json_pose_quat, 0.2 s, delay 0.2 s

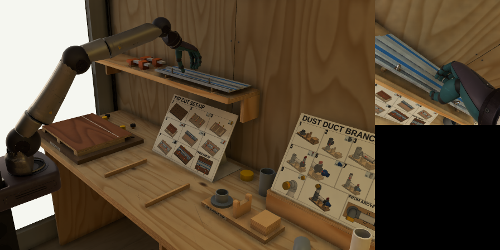R 742 -119 443, 18 0 -98, 98 -1 18, 38, tips 15 20 125, 21 73 126, 4 73 126, -12 74 122, -27 76 109. Base. Camera -308 -1304 811, 61 70 -37, 75 -66 -1
{"arm": {"position": [0.742, -0.119, 0.443], "rotation": [0.062, 0.706, 0.702, 0.065], "gripper": 0.038, "thumb": [0.015, 0.020, 0.125], "index": [0.021, 0.073, 0.126], "middle": [0.004, 0.073, 0.126], "ring": [-0.012, 0.074, 0.122], "little": [-0.027, 0.076, 0.109]}, "base": [0.000, 0.000, 0.000]}

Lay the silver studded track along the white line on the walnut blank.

{"arm": {"position": [0.749, -0.122, 0.408], "rotation": [0.062, 0.706, 0.703, 0.060]}}
